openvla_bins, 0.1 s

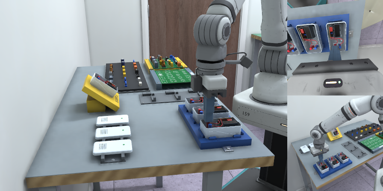R 170 56 751, 4 94 34, 10 34 -94, 0. Camera 1200, -3 -94 -34

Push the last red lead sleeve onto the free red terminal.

128 133 130 128 128 128 0
